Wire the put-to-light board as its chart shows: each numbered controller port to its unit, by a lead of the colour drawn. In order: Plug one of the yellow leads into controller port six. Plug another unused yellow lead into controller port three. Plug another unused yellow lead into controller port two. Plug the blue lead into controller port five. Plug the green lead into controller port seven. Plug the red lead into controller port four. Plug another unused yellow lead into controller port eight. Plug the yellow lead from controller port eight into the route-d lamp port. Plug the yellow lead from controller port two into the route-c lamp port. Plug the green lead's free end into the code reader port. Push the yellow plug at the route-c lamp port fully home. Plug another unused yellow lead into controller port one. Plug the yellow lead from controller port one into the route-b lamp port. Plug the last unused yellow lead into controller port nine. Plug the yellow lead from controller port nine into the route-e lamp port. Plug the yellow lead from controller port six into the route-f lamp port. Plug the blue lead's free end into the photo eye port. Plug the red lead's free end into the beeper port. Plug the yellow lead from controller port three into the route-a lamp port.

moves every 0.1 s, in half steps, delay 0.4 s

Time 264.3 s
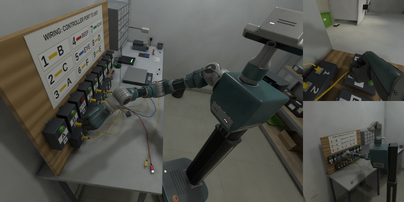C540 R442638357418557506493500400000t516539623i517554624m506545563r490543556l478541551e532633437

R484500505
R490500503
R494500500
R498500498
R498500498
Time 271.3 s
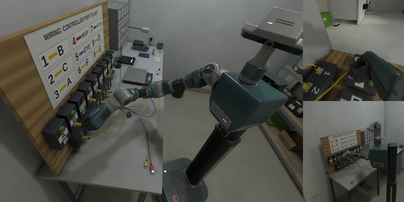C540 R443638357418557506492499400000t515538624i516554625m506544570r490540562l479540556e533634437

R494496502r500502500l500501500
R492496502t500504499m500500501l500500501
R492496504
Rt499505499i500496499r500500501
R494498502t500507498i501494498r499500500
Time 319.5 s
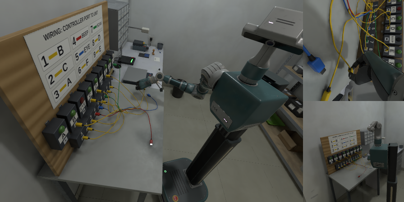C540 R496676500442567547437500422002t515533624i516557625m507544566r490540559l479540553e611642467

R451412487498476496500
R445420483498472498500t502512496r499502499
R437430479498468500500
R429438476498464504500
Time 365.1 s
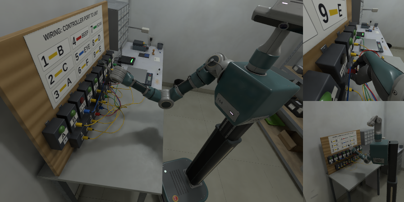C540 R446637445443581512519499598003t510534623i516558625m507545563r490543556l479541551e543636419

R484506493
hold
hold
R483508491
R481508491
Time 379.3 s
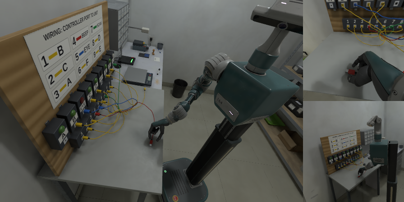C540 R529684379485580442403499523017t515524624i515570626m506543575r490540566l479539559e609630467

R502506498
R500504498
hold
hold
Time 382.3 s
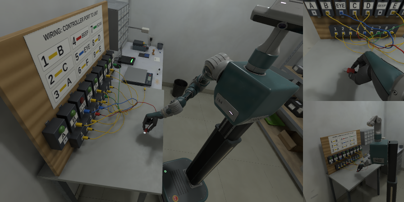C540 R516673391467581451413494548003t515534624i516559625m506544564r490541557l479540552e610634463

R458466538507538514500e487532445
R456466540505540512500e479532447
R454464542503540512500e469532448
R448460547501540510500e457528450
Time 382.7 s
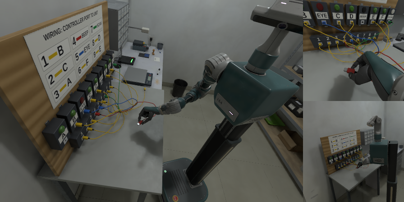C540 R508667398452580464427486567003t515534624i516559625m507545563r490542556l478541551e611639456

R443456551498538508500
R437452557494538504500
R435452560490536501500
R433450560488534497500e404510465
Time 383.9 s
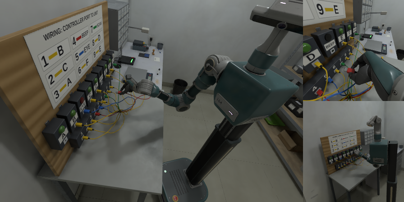C540 R469640434439579502497494600003t515534624i516559625m507545563r490542556l478542551e565647428

R464506508500504500500
R478506501
R488504499
R494502498
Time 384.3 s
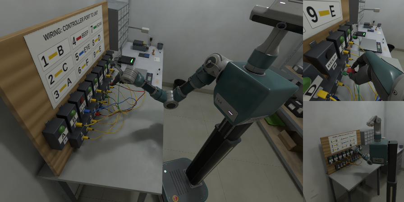C540 R455636444444582507512499599003t515534624i516559625m507545563r490542556l478542551e550640425

R498500498
Rt505528488m500500499r500501499
hold
R502498500
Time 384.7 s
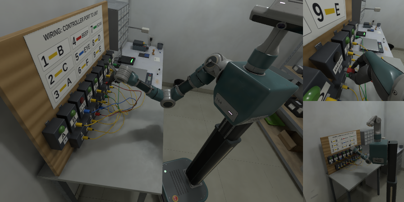C540 R451637445444582508513500599003t515534624i516559625m507545563r490542556l478542551e548639424

hold
hold
R502498498
hold
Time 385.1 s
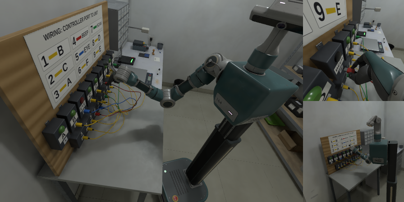C540 R450637444444582508513500599003t516533624i516559625m507545563r490543556l478542551e547639424

R504498498
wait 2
R504498498
hold
R502498498
R496498500498496500500e497496510
R490496501498492500500
R488496503
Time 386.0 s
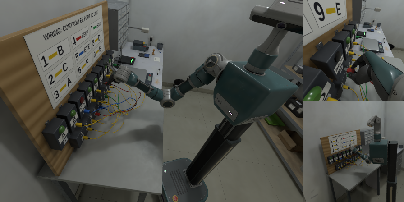C540 R450637444444582508513500599003t516533624i516559625m507545562r490543556l478542551e548639424

R488498501498496502500
R490498499
R494498498
R496498498
hold
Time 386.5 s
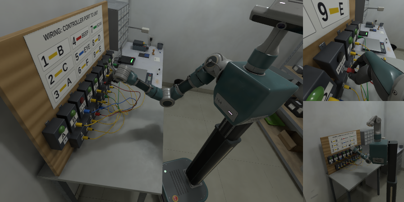C540 R448637445444582505509501600003t516533624i516559625m507545562r490543556l478542551e546638425

R496498496
hold
hold
hold
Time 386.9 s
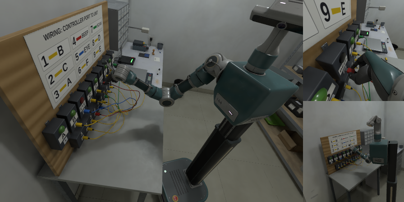C540 R447637445443582504509501600003t515533624i516559625m507545562r490543556l478542551e546637425

R498500498
R496500496
R494500496
R492500496
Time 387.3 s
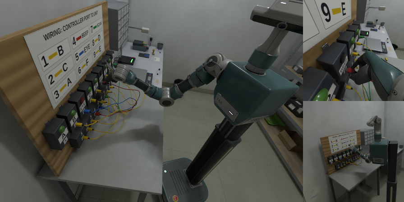C540 R446637445443582504509501600003t515534624i516559625m507545562r490543556l478542551e545637425

R492502496
R492502496
R492502496
hold
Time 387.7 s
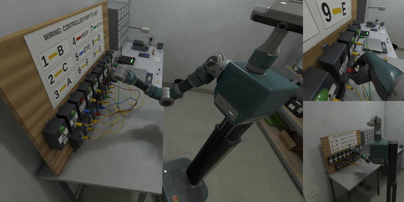C540 R446637445443582504509501600003t515534624i516559625m507545562r490543556l478542551e545637425

hold
hold
R492500494t506529487i506470485
R490500495
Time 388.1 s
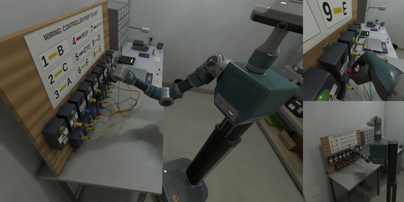C540 R445637445443582504509501600003t514534624i516559625m507545562r490543556l478542551e545637425

hold
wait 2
R498498496t504515495i503484494
R504498498500500500500t500499500i500499500
Ri500501500
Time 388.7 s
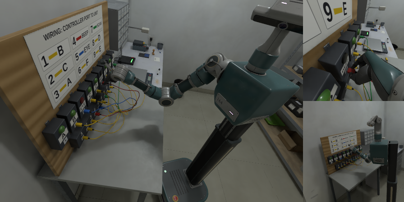C540 R445637445443582504509501600003t514534623i516559625m507545562r490543556l478542551e544636424

R504498498500500502500t500498500i500501500
R510500497501498512500t500498500i500501500
R520502499503498522500t500497500i500501499
R526506499503498528500i500502499
R524506499504498530500
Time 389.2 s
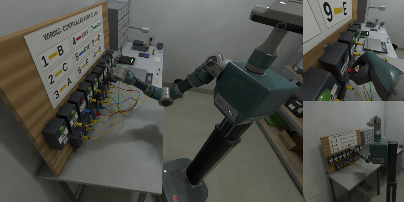C540 R445637444443582504509501600006t514532624i515562626m507545562r490543556l478542551e545637424

R522508499504498530500t501499500m500499505r500499504l500499503e555524515
R520508499503500526500m500499504
R514504497503500518500t501499501m500499508r500498507l501498506
Ri500501501m500500505r500499504l500499503
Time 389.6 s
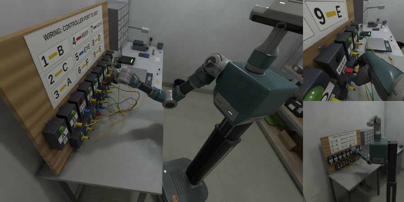C540 R448638445430571505508501600010t514529624i515564625m507545562r490543556l478542551e555643426

R502498498
Rm500500502r500500502l500500502
Rm500500502
Rr500500502
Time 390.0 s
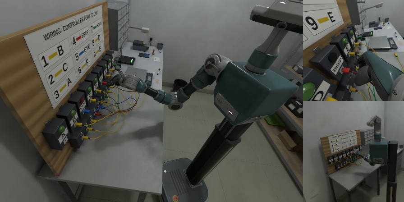C540 R450639445421561506508500600011t515528624i515565625m507543570r490541562l479540556e562645428

R504498500m500500502r500500502l500500502
Rm500500502
R502500500
R502500500l501500501
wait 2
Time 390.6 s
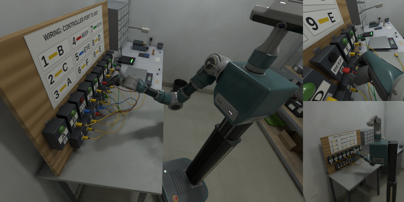C540 R450639445421561506508500600011t515528625i515566626m507543573r490541565l478539559e562645428

R504496498t500506500i500493500
R502496496
R502496496t500506500i500493500
Rt500501499i500497499
Rt501508498i502490497m500500499l500500499
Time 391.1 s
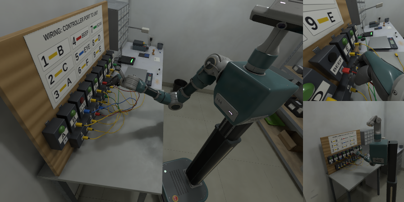C540 R450639445421561506508500600010t515529625i515565626m507543574r490541566l479539560e562645428

Rt502517494i503482493m500500497r500500497l500500497
R500498498t503525490i505476489
R496498496t502516494i503485494m500500497
R494500496t501513495i502487495m500500497r500500497l501501498
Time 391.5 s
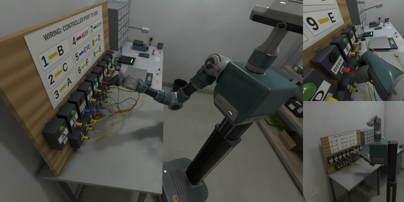C540 R450639445421561506508500600001t515535624i516557625m507543574r490541566l479539560e562645427

R492500496t502515495i503485494m500500497l501501498
R490500497t502517494i503483493m500500497r500500497l501501498
Rm500500497r500500497l500500498
Ri502482492m500500497l500500498
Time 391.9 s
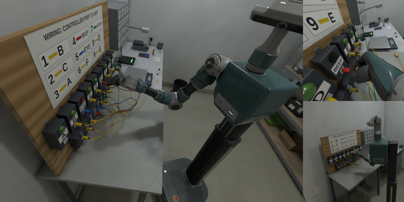C540 R450639445421561506508500600000t515538623i517554625m507544570r490541562l479540556e561645427

Rt501516494i499483493m500500497r499501497l500500498
R490498493t501513495i499486494m500500497l500500498
R492500494500498500500t502512496i502487495m500501498l500501498
Rt503509497i502489496r500501499
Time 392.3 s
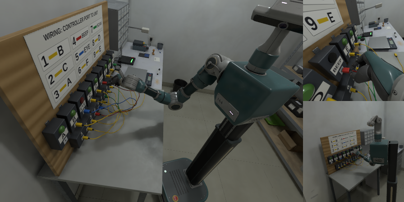C540 R450639445421562507509500600000t516538623i520554625m507544566r491541559l479540554e561645427

Rt502508498i501491497m500501499l500501499
Rt502507498i501492497r500501499
Rt502508498i501491497
R490500495t503517494i503482493m500500501r500501501l500500501
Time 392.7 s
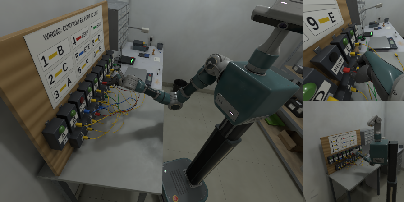C540 R450639445421562506508500600000t514538623i516555625m507544563r490542557l478541551e561645427

R488500495t504527488i505473487
R486500493i506473486r500501500
R482500493t505527487i506472485l500500499
R479502491m500500499
R479502491
R479502489
hold
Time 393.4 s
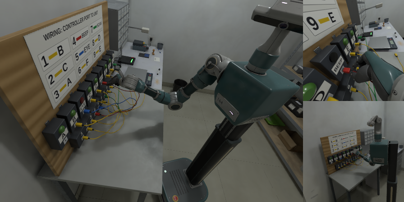C540 R450638445422562507508500600000t513538624i516554625m507545564r490543557l478542552e560645427

R479502491
hold
hold
R486502495
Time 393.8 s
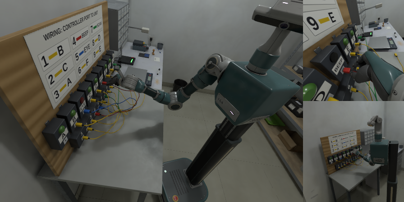C540 R450638445422562507509500600000t513539623i516554625m507545563r490543556l478542551e559645426

R492504498
R496504500
R500502500
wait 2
R494498494
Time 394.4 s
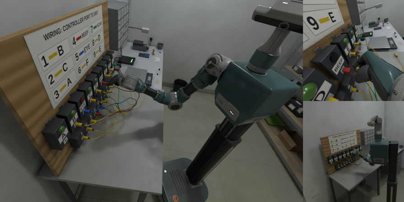C540 R450639445422562507508500600000t513539623i516554625m507545563r490543556l478542551e560645427

R492498492
R488498493
R486500493
R483500491
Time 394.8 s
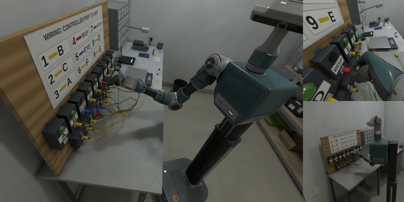C540 R450639445421562506508500600000t514539623i516554625m507545563r490543556l478542551e561645427

R481500491
R478500491
R475500489
R475500489
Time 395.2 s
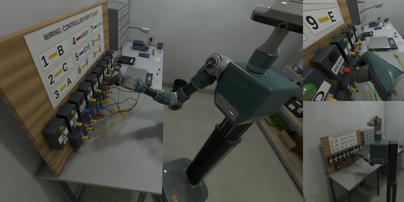C540 R450639445422562507508500600000t513539623i516554625m507545563r490543556l478542551e560645426

hold
hold
R492500494500498500500t505526488i505473486e498498508
R502498498500500500500t504518492i504481491m500500502r500499501l501500501e505500512
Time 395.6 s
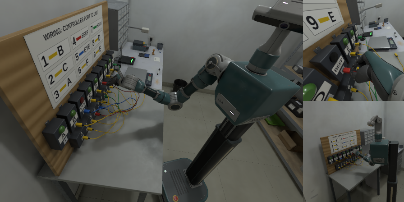C540 R448639445422562507509500600000t513539623i516554625m507545563r490543556l478542551e559645426

R502498500t502500499i500499498m499500504r500498506l501499503
R502498498t501488501i499512500m499499509l501498507
Rt501486501i498515500m500499505l500498505
R502494496t501486501i499515501m500500503r500500502
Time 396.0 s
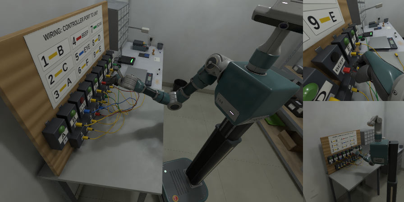C540 R449639445422562507509500600000t514539623i516554625m507545563r490543556l478542551e559645427

R514482499t500494501m500500502r500500502l500500502
R528466501t500499500i500501500
R544456502502496496500i500498500m500500502r500500502
R550454507506492492500m500500502r500500502l501500501
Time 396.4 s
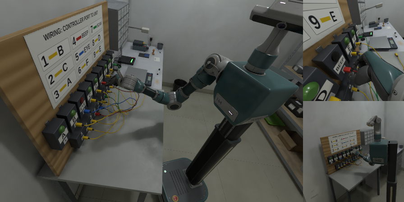C540 R448639444422562507509500600015t515526624i515568625m507544570r490541562l478539557e559645427

R549474519511486483500
R542500532515480477500r500499501l500500501
R536516536515476473500m500500501r500499501e531492564
R532520536512476471500
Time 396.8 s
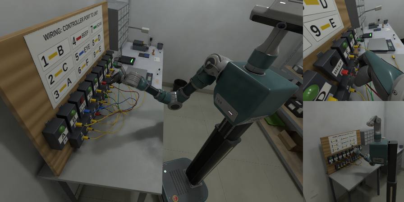C540 R454632445423563506507499600017t515525624i515570625m506544572r490541564l478540558e561645428

R530520534511476471500
R530518534511474471500
R530518534511474471500
R530518534509474472500
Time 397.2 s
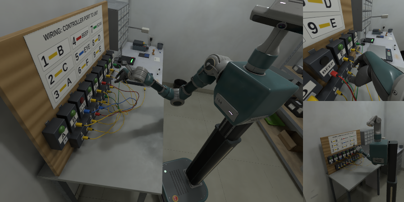C540 R464633452435576502490489599016t515525624i515569625m506544574r490540566l478539559e568644440

R528520533509472474500
R528520533509472474500e529472557
R530520532509472474500
R530518534509470476500
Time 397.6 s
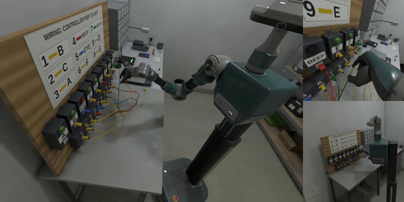C540 R470638460452588497470486594016t515525624i515569625m506544574r490540566l478539559e573641451

R532522534511470477500
R532522534513470477500
R534524534515470479500
R534524536515468481500
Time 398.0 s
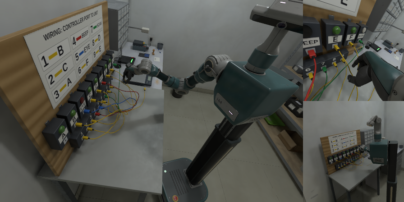C540 R476643467469595495449488585016t515525624i515569625m506544574r490540566l478539559e579635462

R536526538517470483500
R538526538521470487500
R540528536523472489500
R540528536526472491500
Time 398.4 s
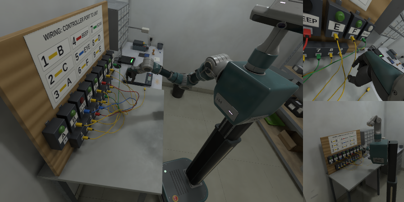C540 R482648473483599498432490573016t515525624i515569625m506544574r490540566l478540559e584631468

R540526536528474493500
R540528538530474494500e555474517
R540528536532476494500e553476513
R540530536532478494500e550478507
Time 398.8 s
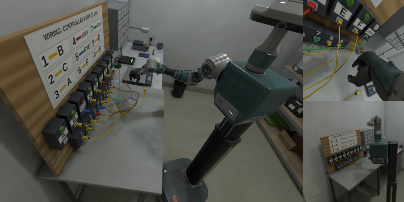C540 R490654483492599513416487553016t515525624i515569625m506544574r490540566l478540559e597625475

R540530534532480496500e548482501
R540530534534480494500
R538530534534480492500
R538532536534482490500
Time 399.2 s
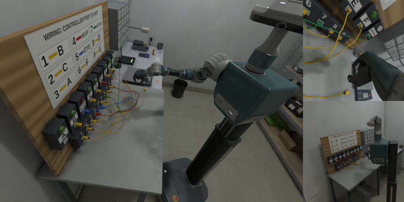C540 R497659491493595530409482536016t515525624i515569625m506544574r490540566l478540559e605621477

R538536534531482488500
R536538532529480486500
R532540528527480485500
R527542525525482483500
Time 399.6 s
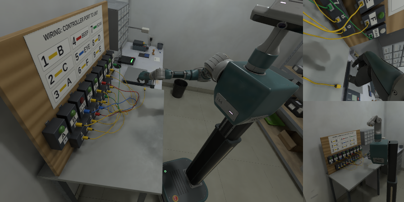C540 R505665499491586550404480518016t515525624i515569625m506544574r490540566l478540559e614618477

R517540515521484483500
R508534508517486485500
R502526500511490489500
R500518498508494494500
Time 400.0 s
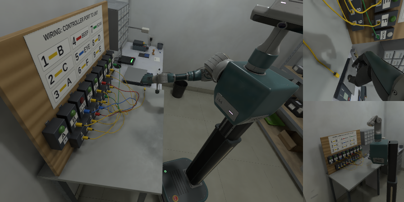C540 R513674507492573567401489499016t515525624i515569625m506544574r490540566l478540559e620615477

R500510496504496496500
R500504496
R500502498
Re494496506
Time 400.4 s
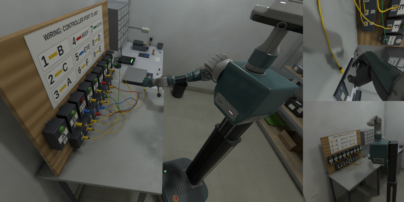C540 R514679509492567573400498491016t515525624i515569625m506544574r490540566l478540559e619615478

hold
hold
hold
hold
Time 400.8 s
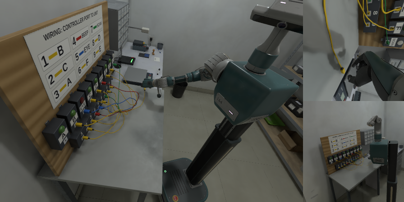C540 R514680509492567574400499490016t515525624i515569625m506544574r490540566l478540559e618615478

R500498496
R498498496
hold
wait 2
R500500498
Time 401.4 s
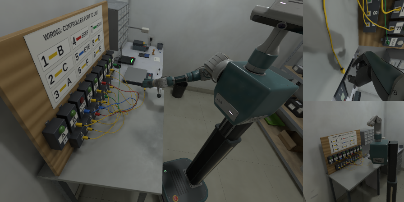C540 R514680508492567574400499490016t515525624i515569625m506544574r490540566l478540559e618614478

hold
R500502498502500500500
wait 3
R500508508500502500500
R499520516500506500500
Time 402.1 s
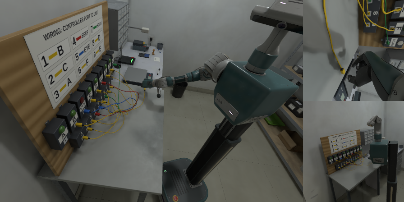C540 R513680508492567574400499490016t515525624i515569625m506544574r490540566l478540559e618615478

R497530520500506500500
R495532516500506500500
R498528508
R500520502
R500512500
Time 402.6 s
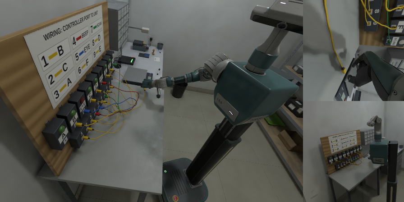C540 R513683511494567574400499493016t515525624i515569625m506544574r490540566l478540559e616618477

R500508498
hold
R502502498
hold
